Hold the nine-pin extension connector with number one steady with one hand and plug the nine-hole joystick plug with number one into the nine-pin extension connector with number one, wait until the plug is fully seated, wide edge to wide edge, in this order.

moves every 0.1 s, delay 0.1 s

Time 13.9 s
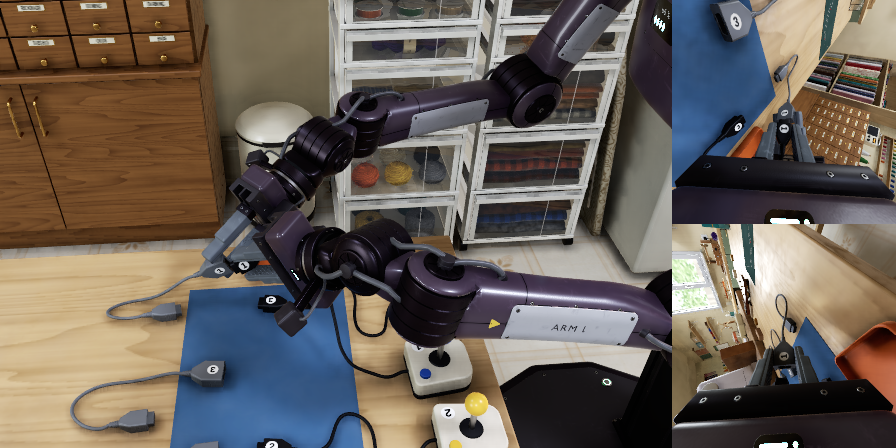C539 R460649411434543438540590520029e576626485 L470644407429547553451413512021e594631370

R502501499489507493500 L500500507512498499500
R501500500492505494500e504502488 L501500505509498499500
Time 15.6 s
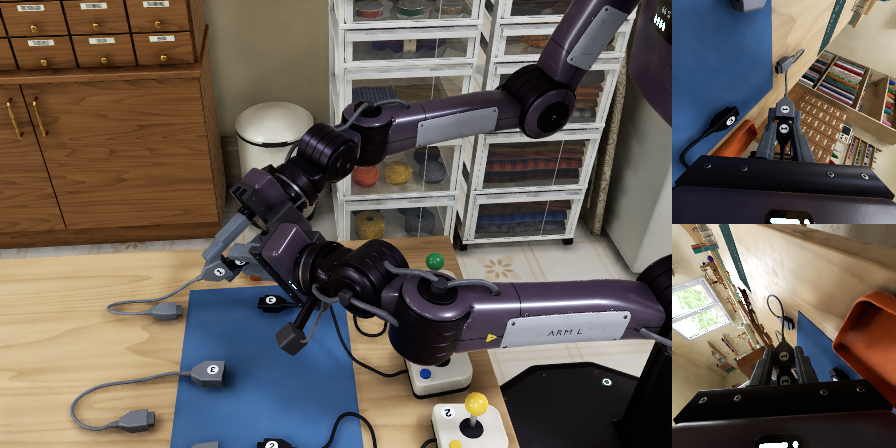C539 R460650410433541438549587504029e579628481 L468645409428538558451413495021e594630374

L500500500
L500500500
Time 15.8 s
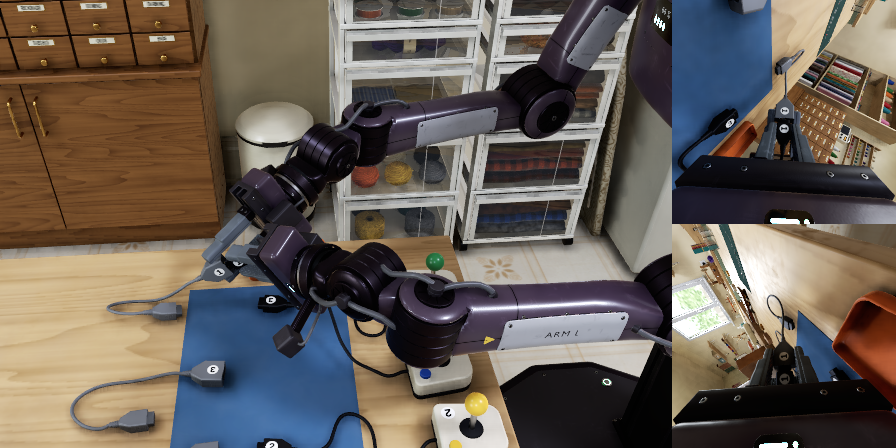C539 R460650410433541438549587504029e579628481 L468645409428538558451413495021e593630374

R501499501 L500500500
hold
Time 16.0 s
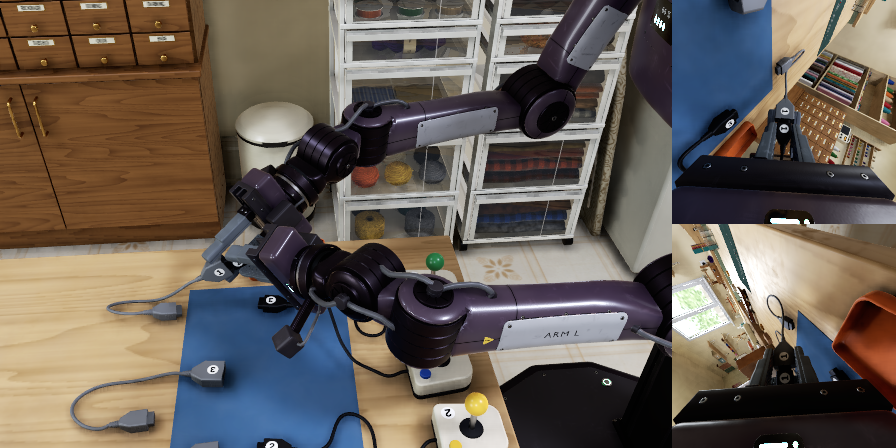C539 R460650410433541438549587504029e579628481 L468646409428537559451413495021e593630374

hold
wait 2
L499500500
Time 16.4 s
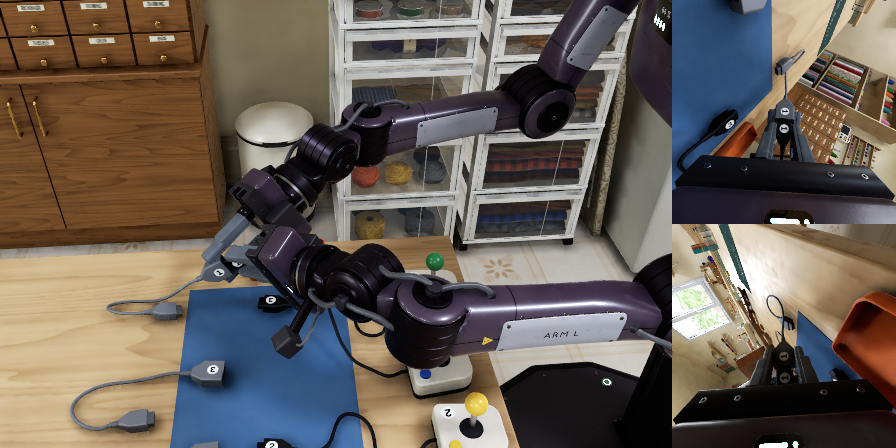C539 R460650410433541438549587504029e579628481 L468646409428537559451413495021e593630374

L498501500
R503498500 L497502499
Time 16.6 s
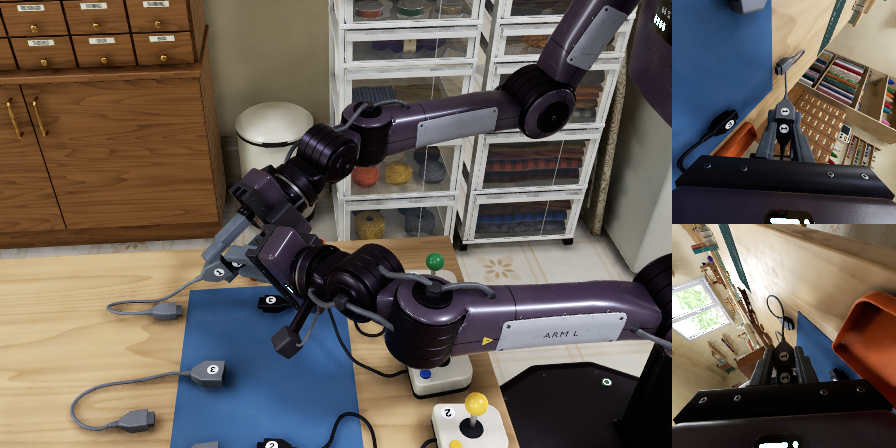C539 R460650410433541438549587504029e579627481 L468646409428537559451413495021e593630374

R504497500 L496502499
R506496500 L495502499
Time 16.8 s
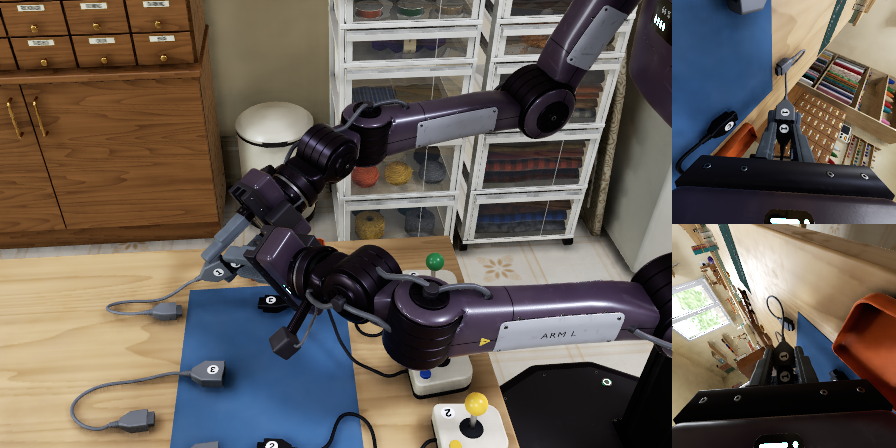C539 R460650410433541439549587504029e579628481 L467646410429537559451413496021e592630373

R507495500 L494503498
R508495499 L494503498499498500500
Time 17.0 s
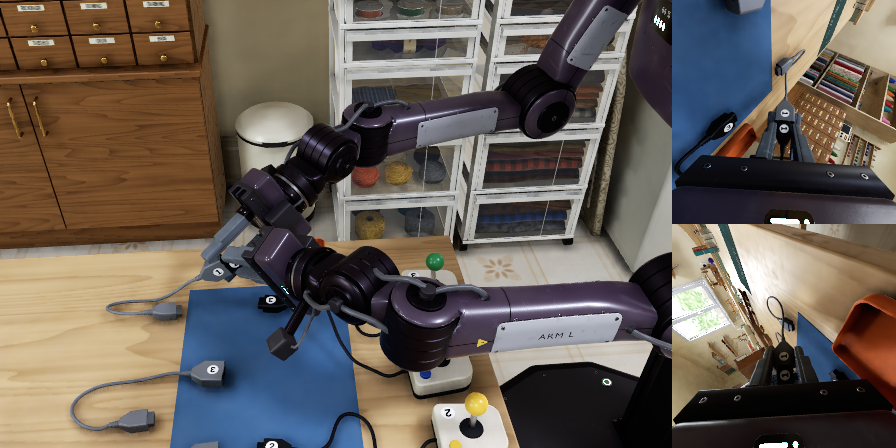C539 R460650411432541439549587504029e579628481 L467646410429537560451413496021e591630373

R509495499 L494503497
R509494499 L494503497
